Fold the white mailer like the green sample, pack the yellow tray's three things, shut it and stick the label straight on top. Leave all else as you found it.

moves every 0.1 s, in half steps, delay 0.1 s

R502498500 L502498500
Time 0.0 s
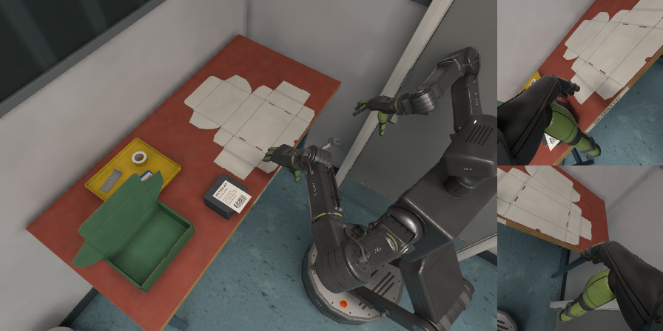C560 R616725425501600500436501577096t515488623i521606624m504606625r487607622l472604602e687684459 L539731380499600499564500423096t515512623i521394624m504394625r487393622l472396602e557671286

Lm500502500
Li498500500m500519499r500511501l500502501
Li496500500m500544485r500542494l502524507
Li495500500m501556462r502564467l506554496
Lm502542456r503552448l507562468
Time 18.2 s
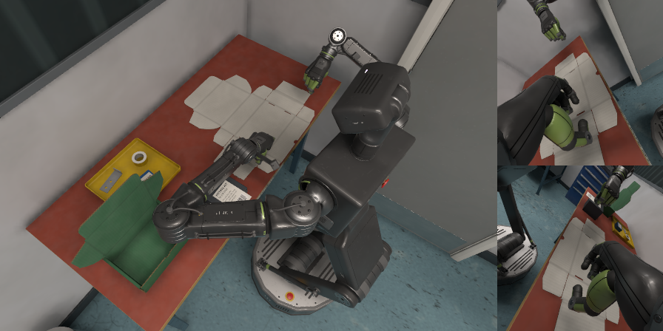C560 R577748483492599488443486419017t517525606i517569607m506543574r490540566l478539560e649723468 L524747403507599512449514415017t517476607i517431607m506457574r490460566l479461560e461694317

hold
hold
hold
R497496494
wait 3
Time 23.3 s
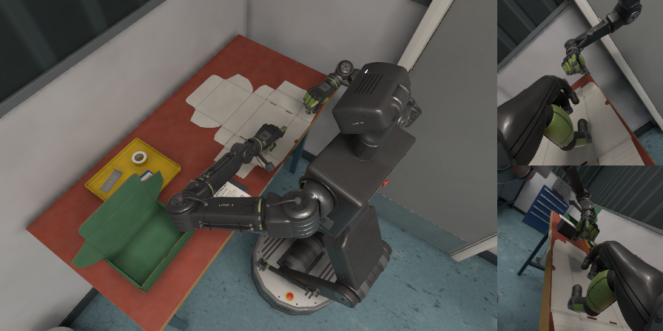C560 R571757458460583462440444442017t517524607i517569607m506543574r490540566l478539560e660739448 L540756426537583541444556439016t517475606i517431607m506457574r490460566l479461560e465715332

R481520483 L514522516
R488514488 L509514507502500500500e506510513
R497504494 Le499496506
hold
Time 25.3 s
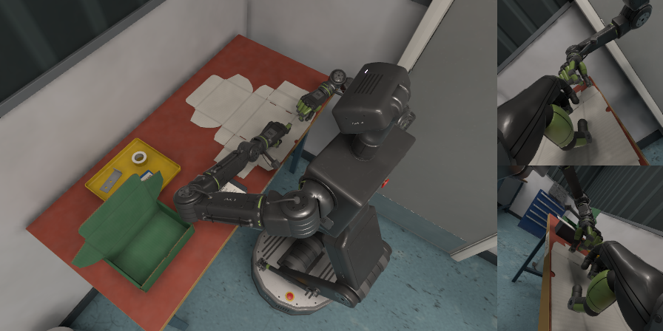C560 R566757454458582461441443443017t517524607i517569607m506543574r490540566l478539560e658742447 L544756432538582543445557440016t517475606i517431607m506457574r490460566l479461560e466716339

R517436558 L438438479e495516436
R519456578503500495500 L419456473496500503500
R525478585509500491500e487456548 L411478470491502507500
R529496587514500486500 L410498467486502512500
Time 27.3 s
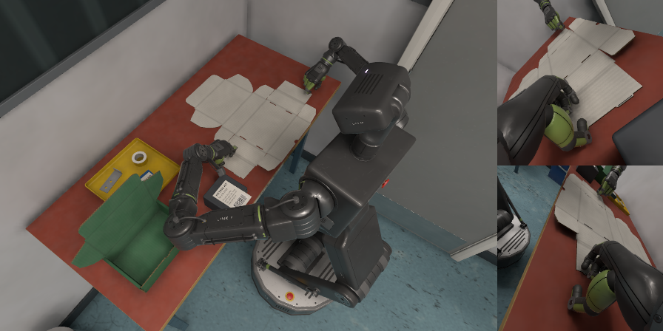C560 R584776509490599491428486432017t517524606i517569607m506543574r490540566l478539560e639729469 L488775413509599511433514427016t516474605i517431607m506457574r490460566l479461560e464714319

R498502498 Lt501502502
hold
R499494496t497489504i498512505 L502498498t499513506i498488505
R499480496t497484508i498514508 L502484498t498518509i498486508
R500466498t496483507 L502472498t498521509
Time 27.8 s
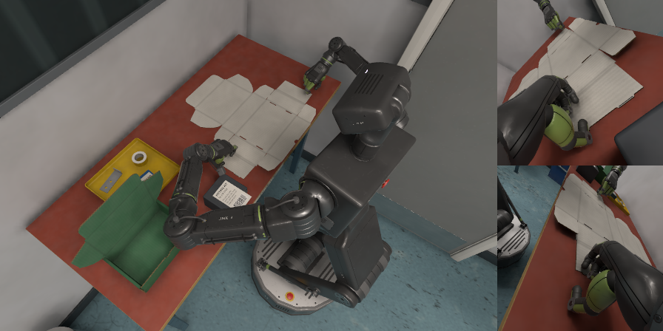C560 R584775509490599491428486432030t516516610i515579612m506543574r490540566l478539560e639729469 L488774413509599510433514427028t516482610i515421612m506457574r490460566l479461560e464714319

R497460496t497488505 L504464497500500500500t498519506
R488464486502498498500t499498501 L513464506496496503500t497510502
R472476474503496495500t500503500 L529474522489492508500t500497500
R459488466505494495500t502504500 L532490528487490510500t501491499
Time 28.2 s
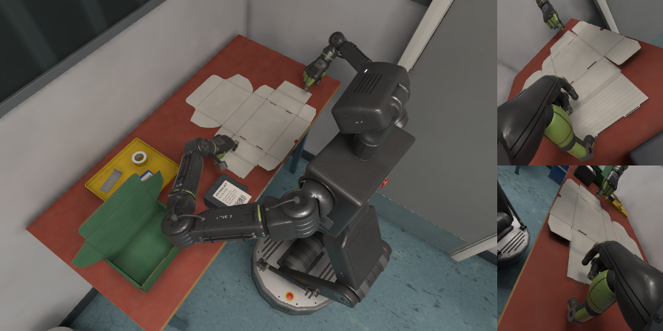C560 R581768507492599492429489430041t513508614i515583615m506543574r490540566l478539560e640728470 L491768415506600506435509424046t514498615i515417615m506457574r490460566l479461560e463710322

R452494462505494495500t502502500 L521504521493492507500
R450494463507494495500t501501500 L509508509497496505500e499492518
R452492462507494495500 L504504499
R461498467505496495500
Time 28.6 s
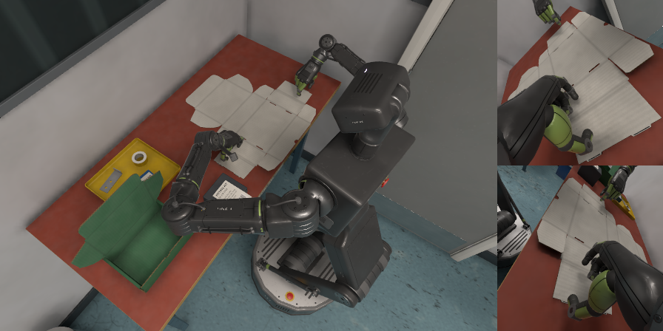C560 R572768501496600496432494427038t515510614i515583615m506543574r490540566l478539560e638729470 L494769418502600502438503422038t515490615i515417615m506457574r490460566l479461560e463708327

R477506479
R490510489
R497506496500500500500
R500500498
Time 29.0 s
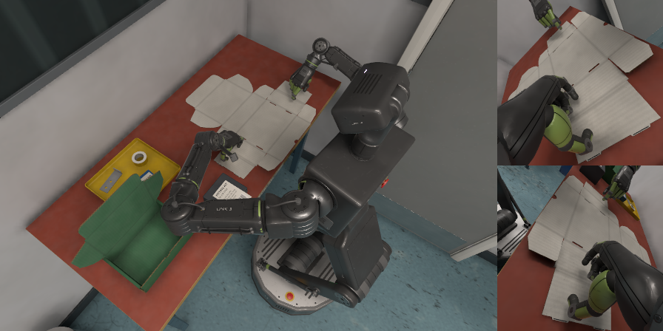C560 R567770497498600497432496426038t515511614i515583615m506543574r490540566l478539560e635731470 L494769418502600503438503422038t515490615i515417615m506457574r490460566l479461560e463708327

hold
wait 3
L499498496
L499498494
hold
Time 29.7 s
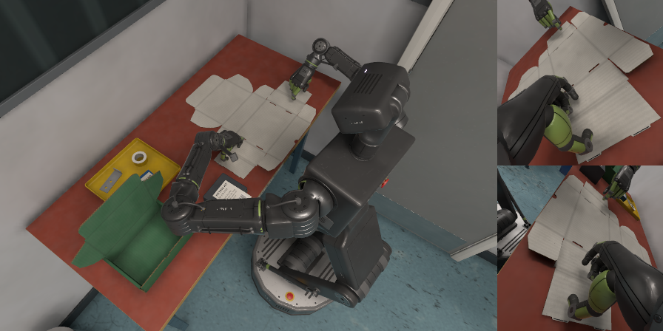C560 R567770497497600498432496426038t515511614i515583615m506543574r490540566l478539560e635731470 L494769418502600503438503422038t515490615i515417615m506457574r490460566l479461560e463708327

hold
hold
R500508498502500498500 L500510498
R500520498504500497500 L500520500498500500500
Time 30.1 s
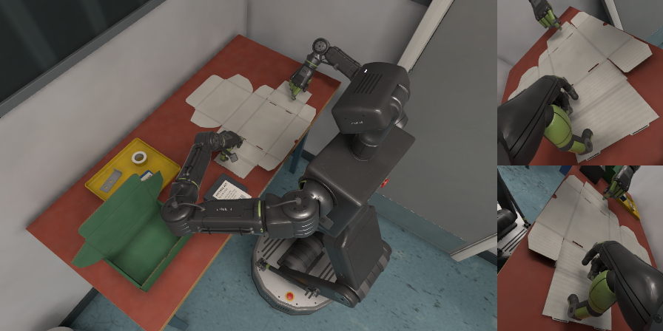C560 R567770497498600498432497426038t515511614i515583615m506543574r490540566l478539560e635731470 L494769418502600503438503422038t515490615i515417615m506457574r490460566l479461560e463708326

R499522496 L502522500
R501516496 L502516500
R509506495500502500500 L500508502500502502500
R519500491500506498500 L499504508500506502500
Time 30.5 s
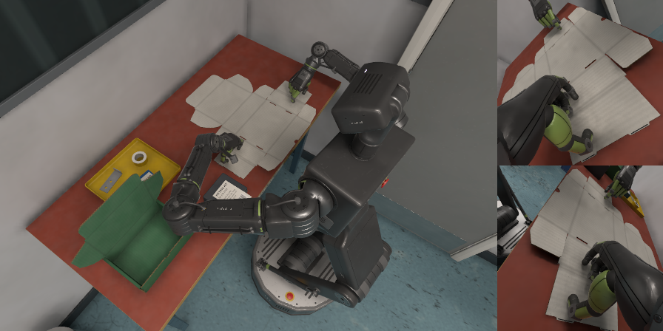C560 R568774497498600499432498427038t514511614i515583615m506543574r490540566l478539560e636732469 L494773418501600501438502422038t516490614i515417615m506457574r490460566l479461560e463710328

R531502489500512498500e541488492 L501504518500512500500t499499500
R539502488500514500500t501499500 L500504526500516500500
R542500486500516500500 L502504528502516498500
R540500484498516500500 L504502528502516498500t498500500
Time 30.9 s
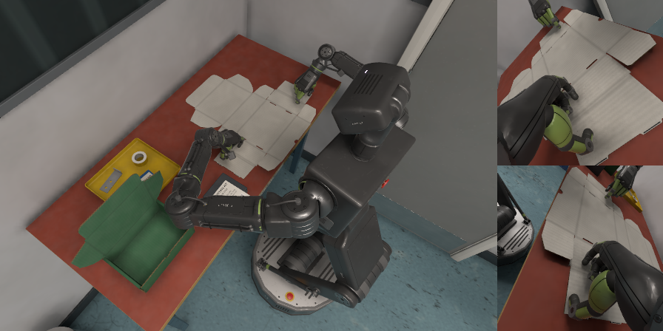C560 R574774495499600500427499432037t514511614i515583615m506543574r490540566l478539560e643730467 L494773422501600501431501427038t516490614i515417615m506457574r490460566l479461560e464711333

R532500485498514502500t502499501 L503504522502514500500
R523498489500510502500t501500500 L502504516502510500500t498500500
R511498492
Lt498499500
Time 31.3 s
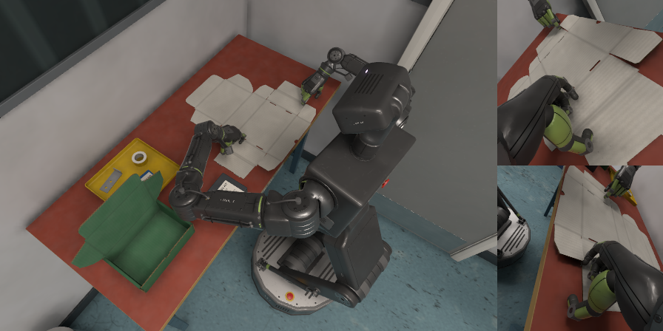C560 R580774493498600499421498439038t516510614i515583615m506543574r490540566l478539560e654727463 L494773427501600501425501433038t516490614i515417615m506457574r490460566l479461560e466712339

R500498498 Lt498499500
Rt499500500
R500498498 L500502500500498500500
R492490497500498498500 L504498497495488505500t497500501
R479484497501496496500i500500499 L507492495489478510500
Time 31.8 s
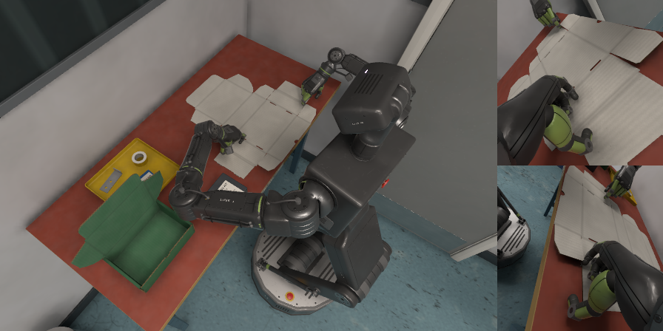C560 R579774493499600499421499439038t515510614i515583615m506543574r490540566l478539560e653727464 L494773427499600499428499431037t514489614i515417615m506457574r490460566l479461560e465711340

R461484498509490491500 L507492495489478510500t499500501e495468509
R449490495514486486500 L505496495491484509500t502500500
R457496496510488488500 L503502495495490505500
R475504498507492493500i500500501 L501508496
